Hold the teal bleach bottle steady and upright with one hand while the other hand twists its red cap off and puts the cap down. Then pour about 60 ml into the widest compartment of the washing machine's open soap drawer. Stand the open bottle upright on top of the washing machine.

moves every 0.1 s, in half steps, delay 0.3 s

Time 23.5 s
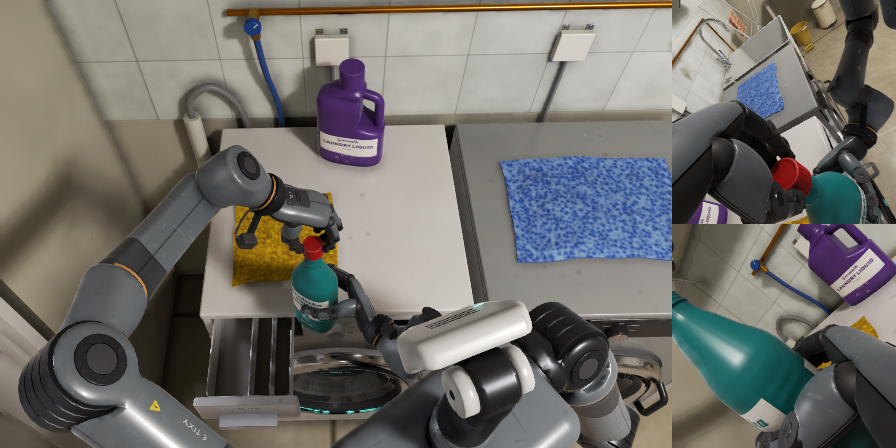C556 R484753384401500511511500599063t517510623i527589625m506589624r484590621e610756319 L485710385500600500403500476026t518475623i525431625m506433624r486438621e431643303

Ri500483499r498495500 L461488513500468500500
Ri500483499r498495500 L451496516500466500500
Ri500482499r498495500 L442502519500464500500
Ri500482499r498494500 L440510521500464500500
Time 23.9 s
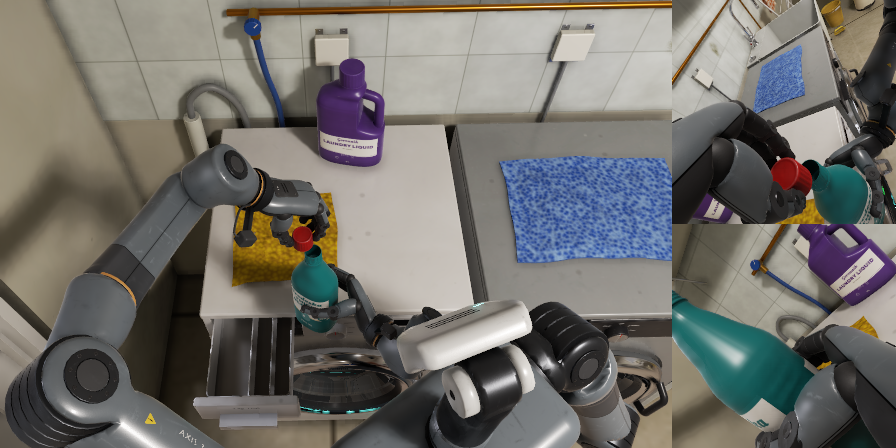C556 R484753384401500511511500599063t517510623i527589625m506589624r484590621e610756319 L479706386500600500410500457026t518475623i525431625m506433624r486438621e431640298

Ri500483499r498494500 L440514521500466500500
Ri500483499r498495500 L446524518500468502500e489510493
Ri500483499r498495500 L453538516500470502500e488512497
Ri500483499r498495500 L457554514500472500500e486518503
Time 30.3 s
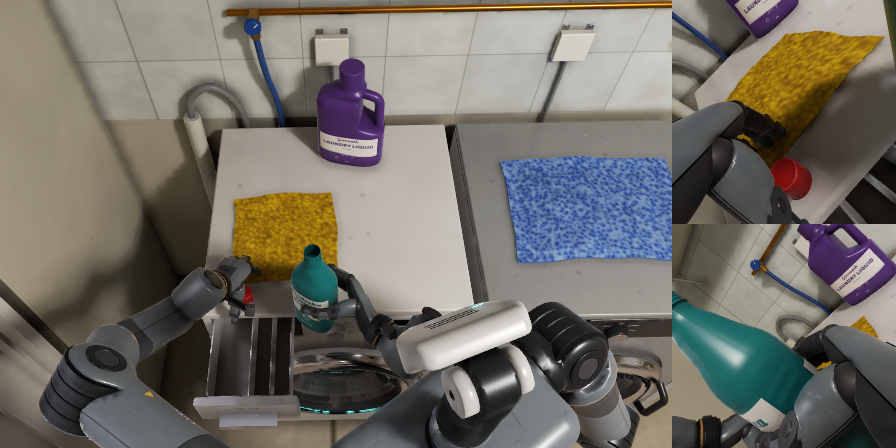C556 R484753384401500511511500599064t517509624i527589625m506589624r484590621e610756319 L444784398500600500476500403096t517513622i529394623m506393625r482393621e420677311

Ri501483499r497495500e521494562
Ri501483499r497495500e522490574
Ri501483499r497495500e519484582
Ri501483499r497495500e517480586
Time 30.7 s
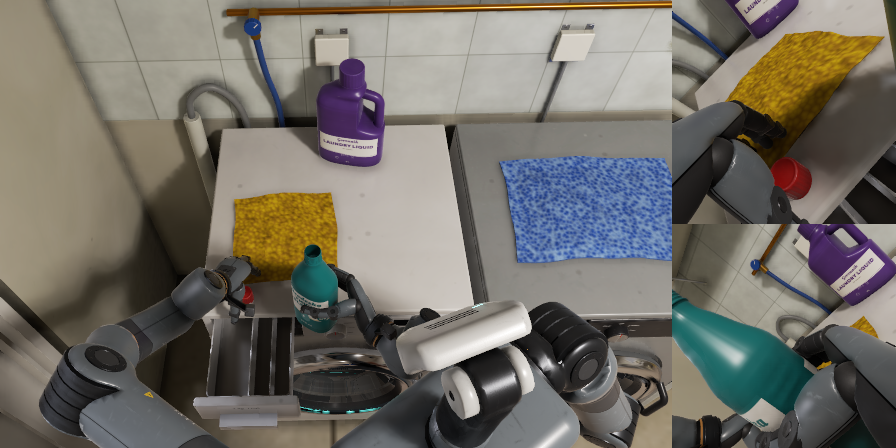C556 R484753384401500511511500599064t517509624i527589625m506589624r484590621e611755323 L444784398500600500476500403096t517513622i529394623m506393625r482393621e420677311

Ri501483499r497495500e511478587
Ri501483499r497495500e507474589
Ri501483499r497495500e501470590
R502498502i501483499r497495500e495466588
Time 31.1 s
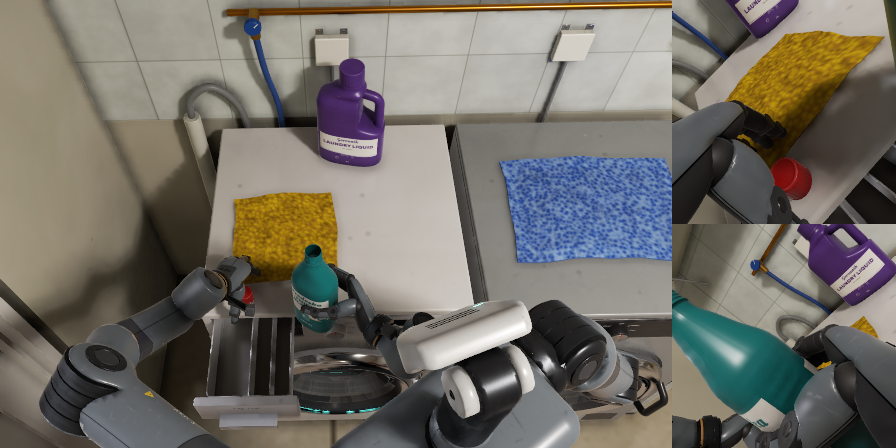C556 R484753384401500511511500599064t517509624i527589625m506589624r484590621e616752340 L444784398500600500476500403096t517513622i529394623m506393625r482393621e420677311

Ri501483499r497495500e489464585
Ri501483499r497495500e483462581
Ri501483499r497495500e478460576
Ri502483499r497495500e474460572
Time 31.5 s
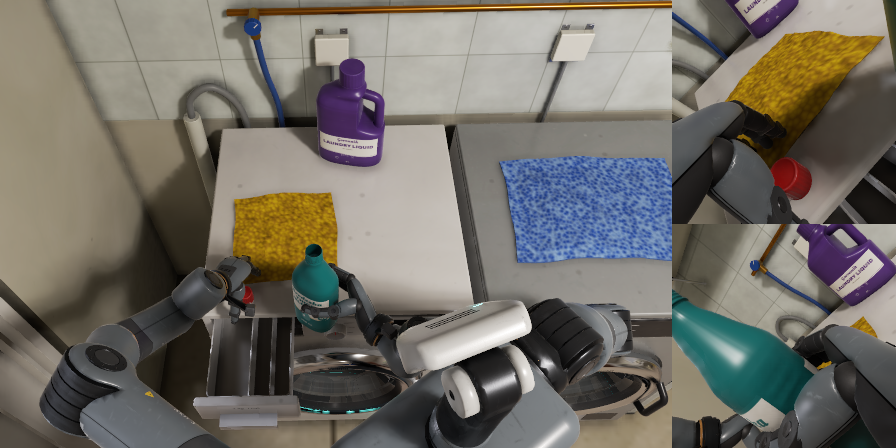C556 R484753384401500511511500599064t517509624i527589625m506589624r484590621e616746359 L444784398500600500476500403096t517513622i529394623m506393625r482393621e420677311

Ri502483499r497495500e472460566
Ri502483499r497495500e469458562
Ri502483500r497495500e465458559
R500498500i502483500r497495500e461458555
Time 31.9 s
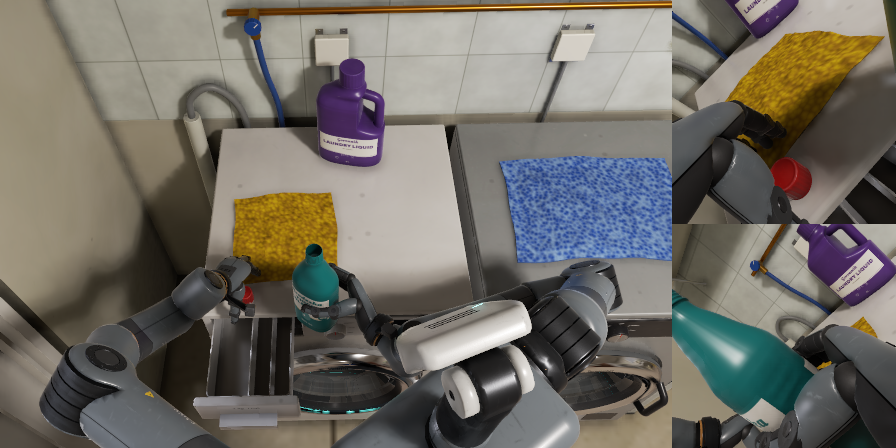C556 R484753384401500511511500599064t517509624i527589624m506589624r484590621e612738375 L444784398500600500476500403096t517513622i529394623m506393625r482393621e420677311

Ri502483500r497495500e460458551
R500496500502500498500i502483499r497495500e467468535 L500496498
R500498498502502496500i502483499r497495500e483486517 L500492498
R500498494503504492500i502483499r497495500 L500484498
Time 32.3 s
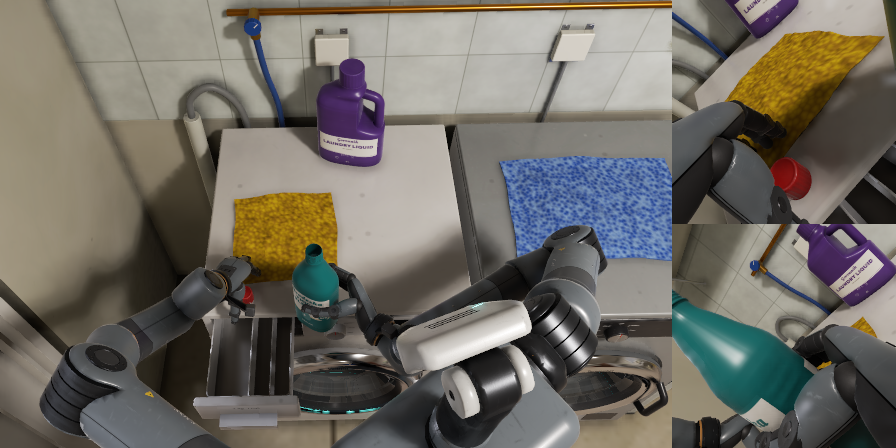C556 R484753384401500511511500599064t517509624i527589625m506589624r484590621e604729388 L444784398500600500476500403096t517513622i529394623m506393625r482393621e420677311

R499496492505506488500i502483499r497495500 L500474496
R499494492507508483500i502483499r497495500 L495466492
R497492490508512481500i502483499r496495500e475506508 L487458483502502498500
R493492485508514477500i502483499r496495500e439488531 L480454470504506498500
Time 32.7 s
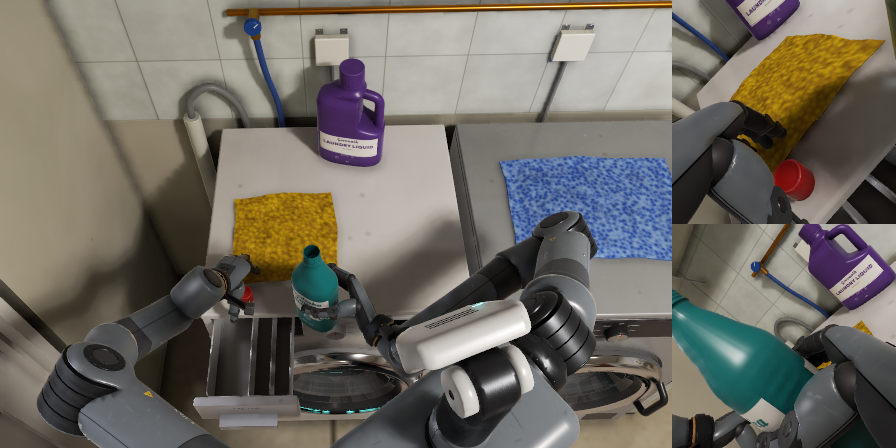C556 R484753384401504513513498599064t517509624i527589625m506589624r484590621e600725393 L444781398500600500476500403096t517513622i529394623m506393625r482393621e420676311

R493492483510516473500i502483499r496495500e408466549 L469452459504508498500
R493494483513516469500i502483500r496495500e417478533 L458454446504510498500
R493496483513516469500i502483500r496495500e450516504 L449456436504512496500
R496500482513516469500i502483500r496495500e469542483 L444458425506514497500
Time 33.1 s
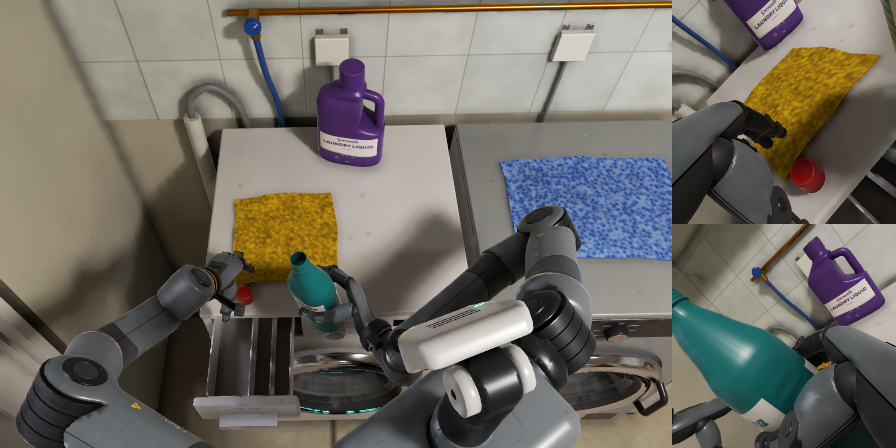C556 R483752381404519523521489597064t517509624i527589624m506589624r484590621e593725396 L441772393500600502473502404096t517513622i529394623m506393625r482393621e417670304

R497504482512516471500i502482499r496495500e472552476 L440462419506514497500
R495510484512516471500i502482499r496495500e470554471 L439464419506514497500
R493516485512518471500i502482499r496495500e469554467 L437466418506516497500
R493522485513518469500i502483499r496495500e473558458 L435466418506516497500
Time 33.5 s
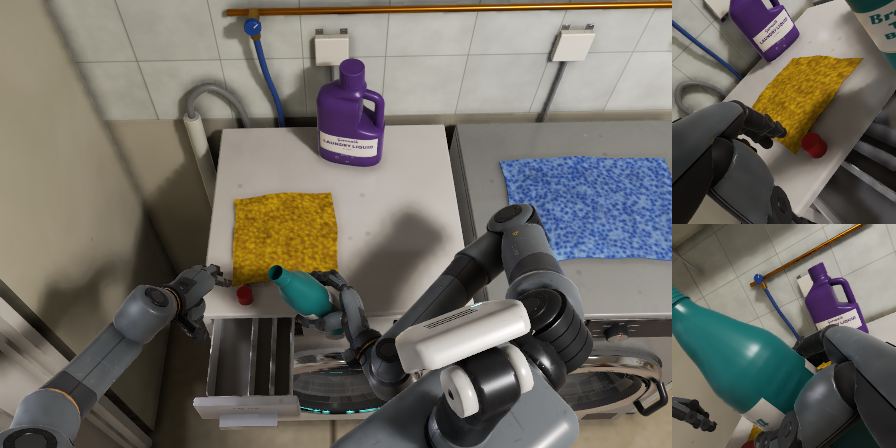C556 R482753378415537536528475593064t517509624i527589625m506589624r484590621e580726398 L430763379502600506465506407096t517513622i529394623m506393625r482393621e411669283

R494526481513516469500t502524498i502483499r496495500e489570443 L437466418506514497500
R496528482512516471500i502483499r496495500e500576428 L442468423506514497500
R497530484512516471500i502483500r496495500e503572420 L448470429504512496500
R495532484513516469500i502482500r496495500e499562420 L453474440504510496500
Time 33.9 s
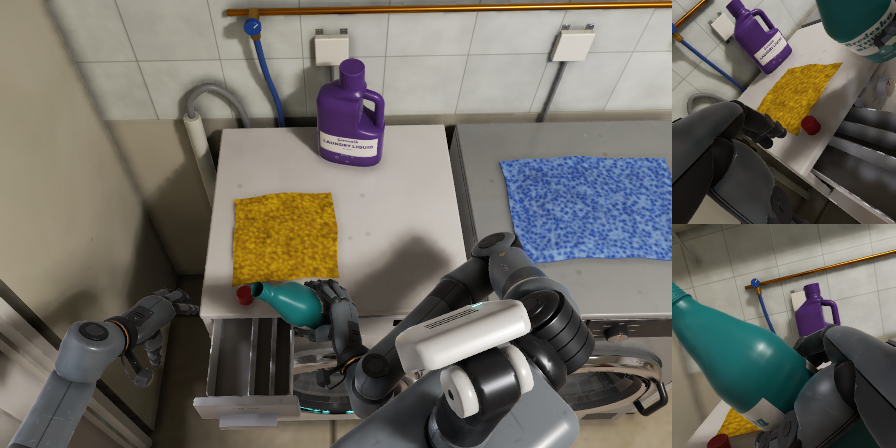C556 R481758376430551550532460586064t518509624i527589624m506589624r484590621e574739391 L416755361505599511455512412096t517513622i529394623m506393625r482393621e410672261

R493532483513516469500i502482500r496495500e492552421 L460480453504510498500
R493532483511516469500t501523498i502482499r496495500e488542425 L473486468502506498500
R493532483510516471500i502482499r496495500e486536431 L482490478500504498500
R495530486510514471500i502482499r496495500e483528438 L491494487
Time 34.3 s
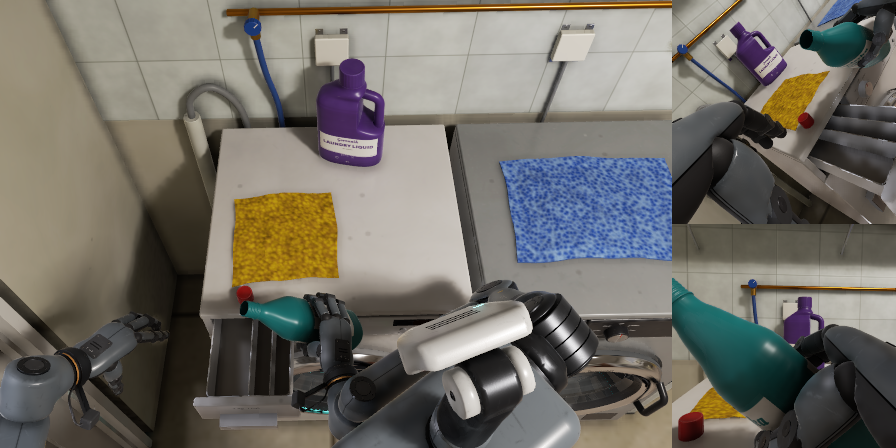C556 R481765373450559563532445577063t518510624i527589625m506589624r484590621e573754374 L405749346508599514448517416096t517513622i529394623m506393625r482393621e414672247

R497530488511512469500i502482499r496495500e484520447 L496498496
R497530490509508469500i502482499r496495500e488514453
R499530492506506470500t500523498i502483499r496495500e494512455
R500526494504504472500i502483500r496495500e498512456
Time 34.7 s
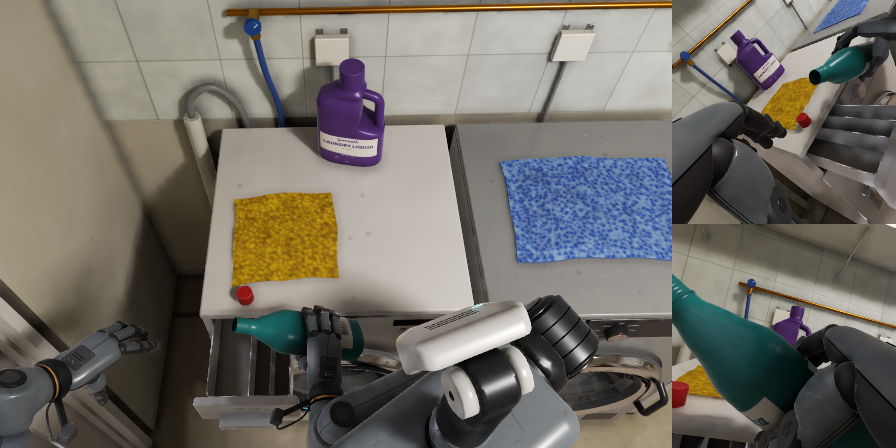C556 R480773370472563572526432569063t518509624i527589625m506589624r484589621e570762359 L402747342510598515445518418096t517513622i529394623m506393625r482393621e415672244

R500524496502502474500i502483500r496495500e501510458
R500520498502502478500i502483500r496495500e503506464
R500516498499500482500i502482499r496495500e502504474
R502510498499500486500i502482499r496495500e504504480
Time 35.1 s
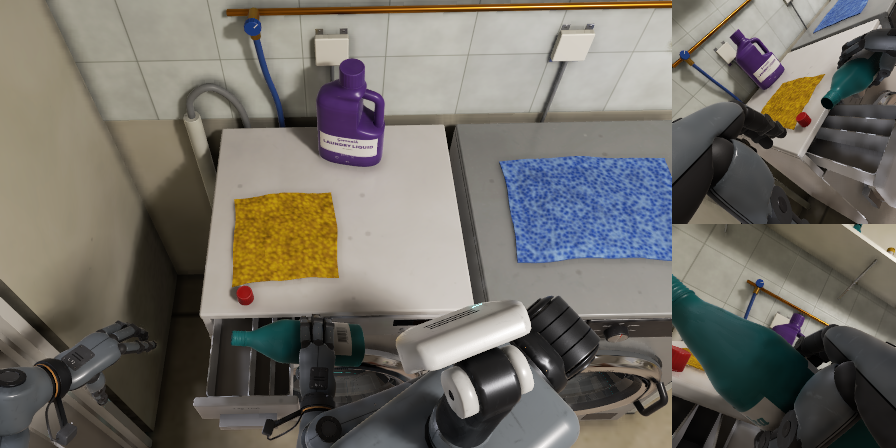C556 R481779369489564576513425565063t518509623i527589625m506589624r484589621e569765349 L402747342510598514445518418096t517513622i529394623m506393625r482393621e415672244

R500508498501500490500i502482499r496495500e504504480
R500506498500500494500i502483499r496495500e504502480
R500502500500500496500t500523498i502483499r496495500e506502480
Rt501527496i498480498m500489499e505500486
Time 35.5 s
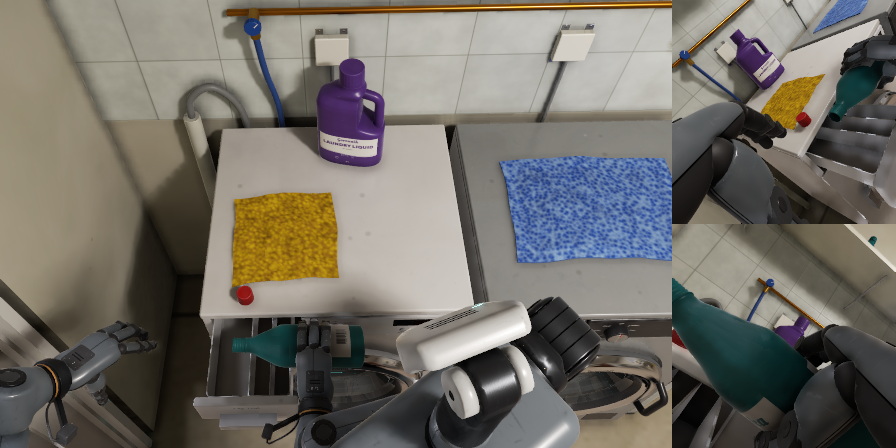C556 R481783369498564577504424564063t518509623i527589625m506589624r484589621e569766342 L402747342510598514445517418096t517513622i529394623m506393625r482393621e415672244

hold
R500498498
Rt501528497i498479499m500489499
hold
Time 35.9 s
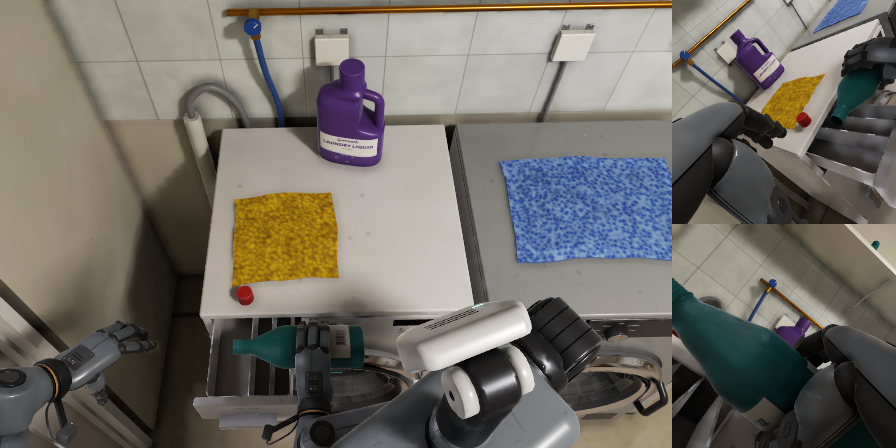C556 R481784369499564577503423564062t518510623i527589624m506589624r484589621e570767338 L402747342510598515445518418096t517513622i529394623m506393625r482393621e415672244

hold
R500500500499500494500t501529496i498478498m500488498e501502492
R500504500499500490500e501502486
hold
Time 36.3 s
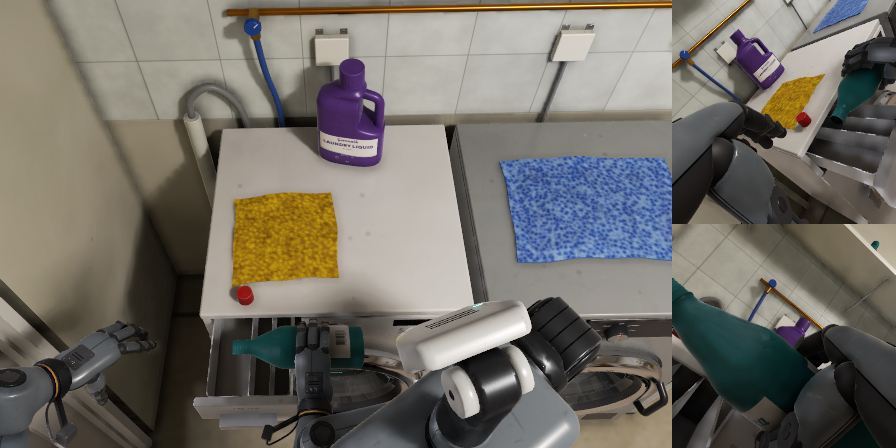C556 R481784369499564577503423564062t518510623i527588625m506588625r484589621e570766338 L402747342510598515445518418096t517513622i529394623m506393625r482393621e415672245

hold
hold
R498488498501500492500e499500490
R498480498501500486500e499500484
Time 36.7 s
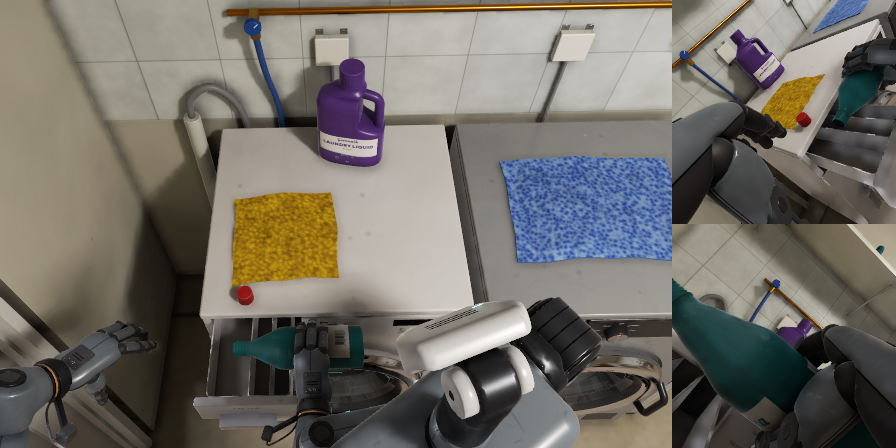C556 R481784369502564576499424564062t518510623i527588625m506588625r484589621e570767336 L402747342510598515445518418096t517513622i529394623m506393625r482393621e415672244

R498484500501500490500e499500488
hold
hold
hold
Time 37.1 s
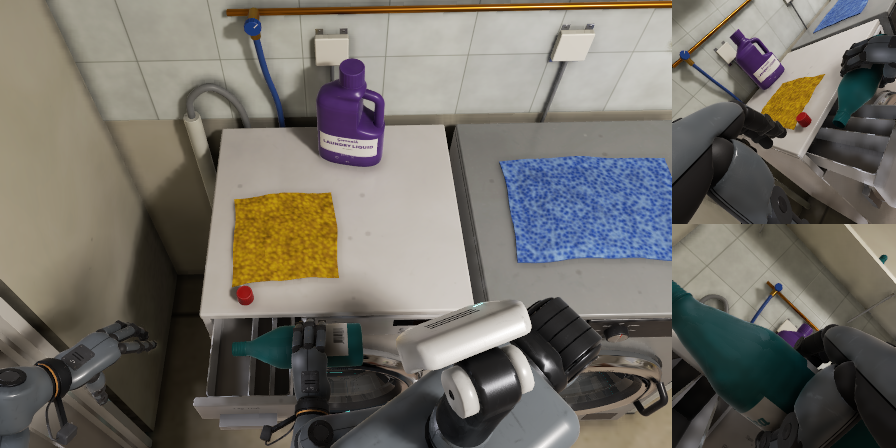C556 R481782369506564577495423564062t518510623i527588625m506588625r484589621e570767335 L402747342510598515445518418096t517513622i529394623m506393625r482393621e415672244

hold
hold
hold
hold
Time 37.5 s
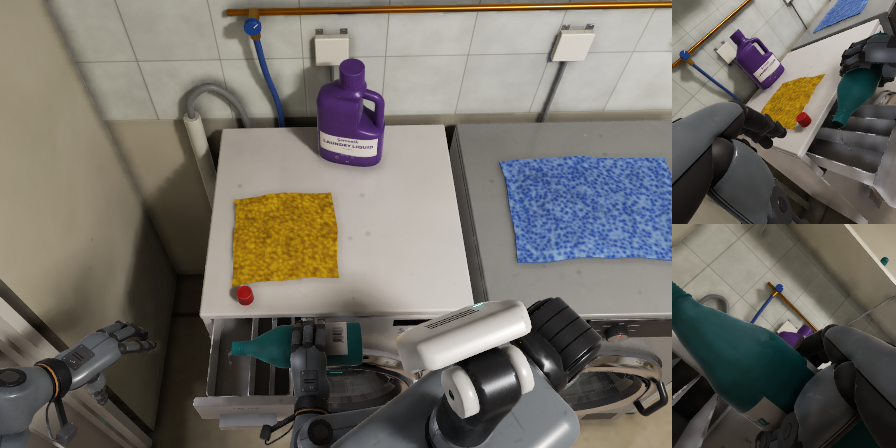C556 R481782369506564577494423564062t518510623i527588625m506588625r484589621e570767334 L402747342510598514445517418096t517513622i529394623m506393625r482393621e415672244

hold
hold
hold
hold
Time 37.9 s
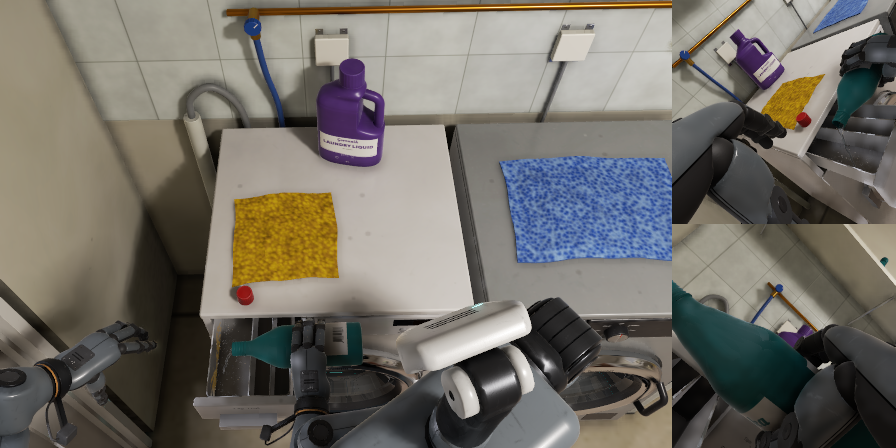C556 R481782369506564577494423564062t518510623i527588625m506588625r484589621e570767334 L402747342510598515445518418096t517513622i529394623m506393625r482393621e415672244

hold
hold
hold
hold
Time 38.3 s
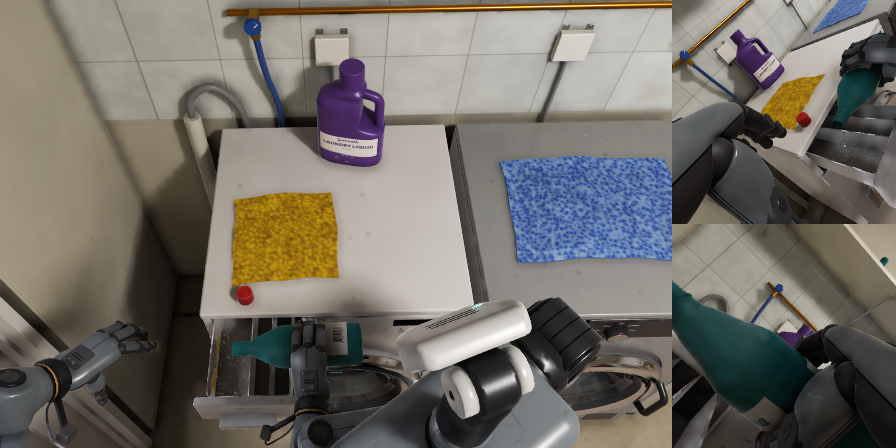C556 R481782369506564577494423564062t518510623i527588625m506588625r484589621e570767334 L402747342510598515445518418096t517513622i529394623m506393625r482393621e415672244

hold
hold
hold
hold
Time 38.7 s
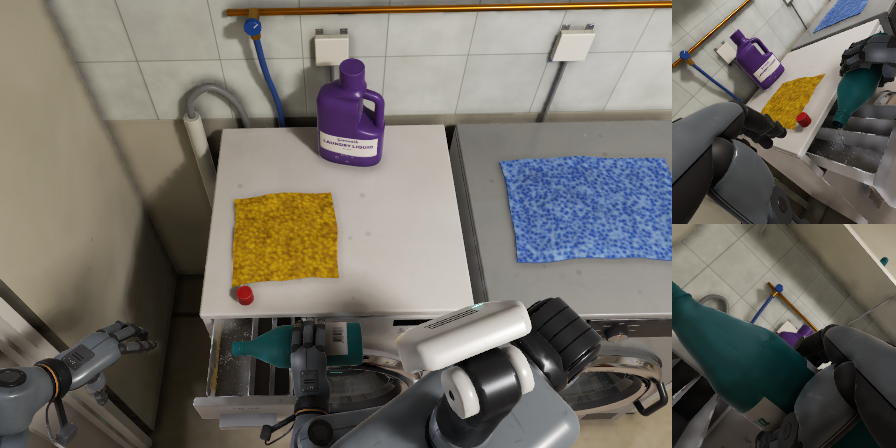C556 R481782369506564577494423564062t518510623i527588625m506588625r484589621e570767334 L402747342510598515445518418096t517513622i529394623m506393625r482393621e415672244

hold
R500496498498500498500
R500492498498500496500
R500494500500500496500
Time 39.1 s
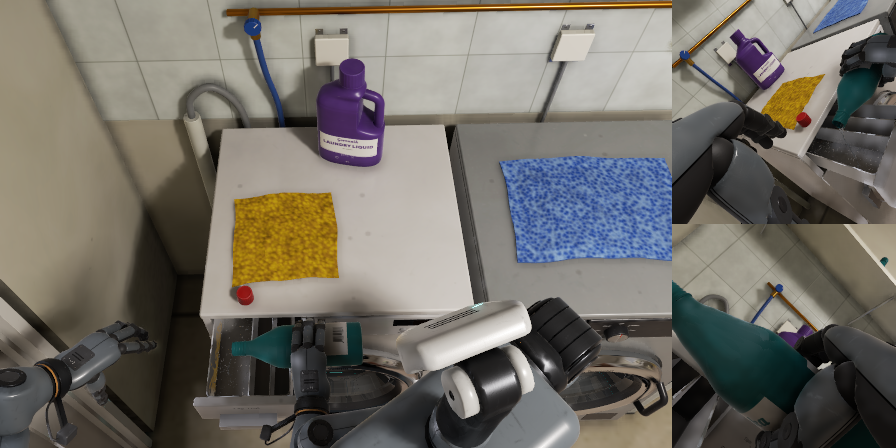C556 R481782369506564577494423564062t518510623i527588625m506588625r484589621e570767334 L402747342510598515445518418096t517513622i529394623m506393625r482393621e415672244

hold
hold
R500498498
hold
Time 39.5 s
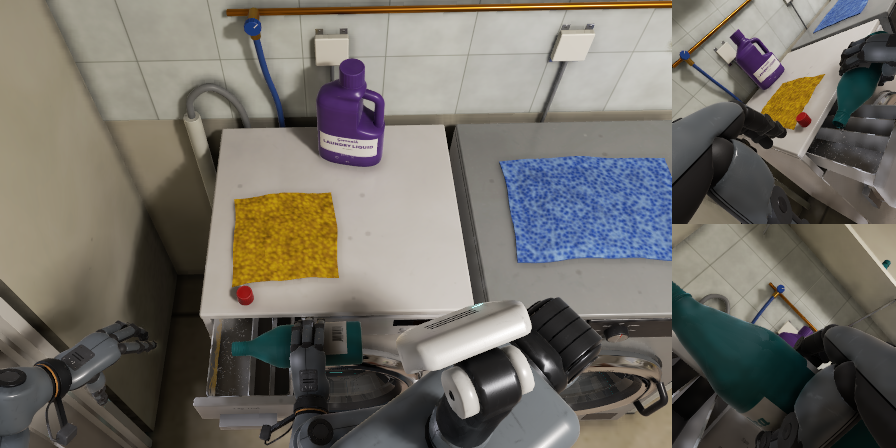C556 R481781369508564577492424564062t518510623i527588625m506588625r484589621e570767334 L402747342510598515445518418096t517513622i529394623m506393625r482393621e415672244

hold
hold
hold
hold
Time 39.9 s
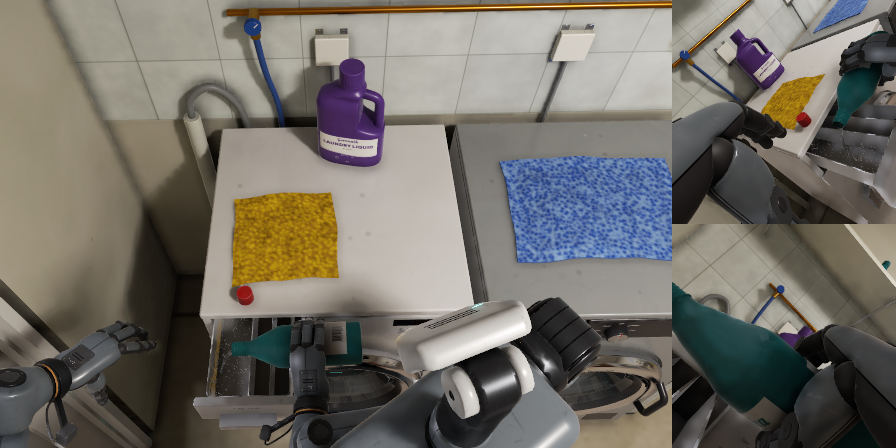C556 R481781369508564577492424564062t518510623i527588625m506588625r484589621e569767334 L402747342510598515445518418096t517513622i529394623m506393625r482393621e415672244

hold
hold
hold
hold
